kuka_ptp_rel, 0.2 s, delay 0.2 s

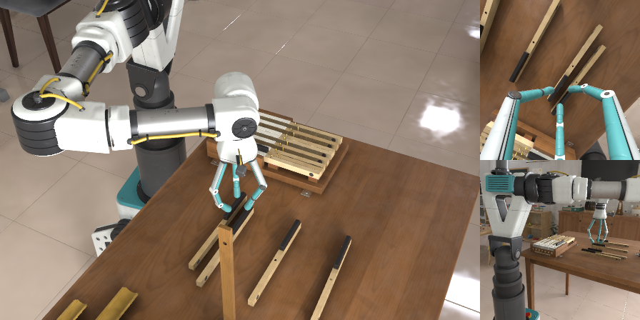R joints 109 88 -104 116 -91 88 33, 404 -390 826, 0 1 -100, -100 9 0, 36, tips 0 -21 202, 23 13 199, -23 13 200. Torso joints 245. Base. Camera 728 -1265 1764, -26 71 -66, 94 33 -2

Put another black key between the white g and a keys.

PTP_REL {A1 -0.28, A2 0.08, A3 -0.02, A4 0.00, A5 -0.16, A6 -0.28, A7 -0.06}
GRIP(35.9)
